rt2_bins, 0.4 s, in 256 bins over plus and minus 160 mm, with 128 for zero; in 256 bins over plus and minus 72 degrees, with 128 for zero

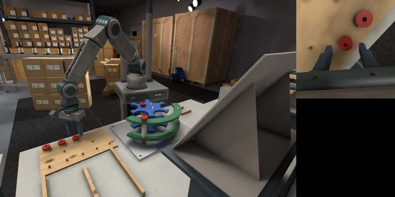R 390 -427 44, 0 0 -100, -59 -81 0, 52. Base. Camera 1098 -338 470, -86 36 -36, 38 93 2

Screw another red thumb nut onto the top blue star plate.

0 130 127 108 129 129 129 135 128 128 128
